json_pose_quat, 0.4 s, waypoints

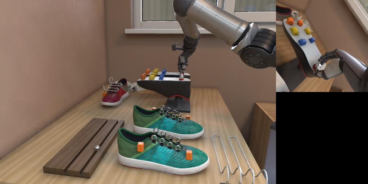R -110 -587 173, 1 0 -100, -63 -78 -1, 25, tips 13 20 105, 20 58 105, 5 58 105, -8 34 56. Base. Camera 855 111 382, -66 -70 -27, -73 68 0
{"arm": {"position": [-0.110, -0.587, 0.173], "rotation": [0.002, -0.943, 0.334, -0.005], "gripper": 0.025, "thumb": [0.013, 0.020, 0.105], "index": [0.020, 0.058, 0.105], "middle": [0.005, 0.058, 0.105], "ring": [-0.008, 0.034, 0.056]}, "base": [0.000, 0.000, 0.000]}

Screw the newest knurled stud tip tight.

{"arm": {"position": [-0.112, -0.588, 0.172], "rotation": [0.002, -0.992, -0.126, 0.000], "gripper": 0.015, "thumb": [0.013, 0.026, 0.105], "index": [0.020, 0.053, 0.105], "middle": [0.005, 0.053, 0.105]}}
